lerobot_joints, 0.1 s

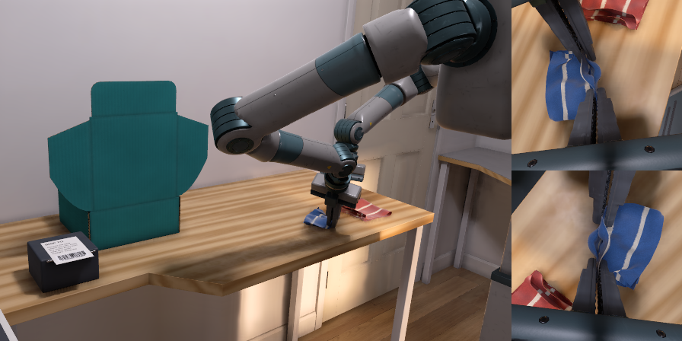R joints 72 23 -115 103 -114 58 -33, 482 -52 15, -2 11 -99, 85 53 4, 4. L joints 57 32 -111 120 -164 56 45, 440 14 21, 34 -41 -85, -89 -42 -15, 4. Torso joints 885. Base. Camera -411 1090 547, 72 -64 -27, -65 -75 6
{"right_j1.pos": 72.5, "right_j2.pos": 22.5, "right_j3.pos": -115.3, "right_j4.pos": 102.5, "right_j5.pos": -113.9, "right_j6.pos": 57.6, "right_j7.pos": -33.2, "right_grip.pos": 3, "left_j1.pos": 56.6, "left_j2.pos": 31.7, "left_j3.pos": -110.5, "left_j4.pos": 119.5, "left_j5.pos": -164.1, "left_j6.pos": 56.0, "left_j7.pos": 44.9, "left_grip.pos": 3, "t1.pos": 884.5, "forward.pos": 0.0, "left.pos": 0.0, "turn_left.pos": 0.0}

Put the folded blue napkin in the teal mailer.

{"right_j1.pos": 72.2, "right_j2.pos": 22.3, "right_j3.pos": -115.4, "right_j4.pos": 101.8, "right_j5.pos": -113.8, "right_j6.pos": 57.3, "right_j7.pos": -33.7, "right_grip.pos": 5, "left_j1.pos": 56.7, "left_j2.pos": 31.7, "left_j3.pos": -110.5, "left_j4.pos": 119.4, "left_j5.pos": -164.0, "left_j6.pos": 55.8, "left_j7.pos": 44.9, "left_grip.pos": 0, "t1.pos": 884.0, "forward.pos": 0.0, "left.pos": 0.0, "turn_left.pos": 0.0}
